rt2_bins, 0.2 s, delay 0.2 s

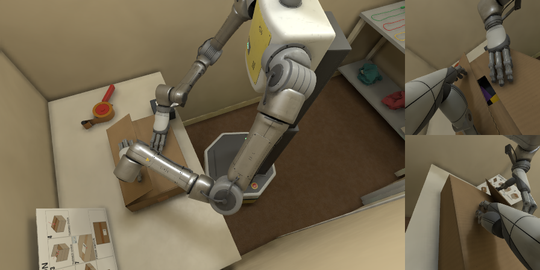R 497 109 868, 4 13 -99, 27 95 14, 38, tips 31 105 99, 29 155 104, 5 165 110, -19 156 106. L 610 262 940, 0 -2 -100, -37 93 -2, 104, tips 6 39 114, 27 -143 111, 6 -143 112, -12 -143 108. Base. Camera 365 670 1886, -5 -49 -87, -100 6 2

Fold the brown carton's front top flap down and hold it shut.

0 128 128 128 128 128 128 136 128 128 128 128 128 128 128 128 128 128 128 128 121 134 128 141 133 140 0 128 128 128 128 129 128 128 128 128 128 128 128 128 128 128
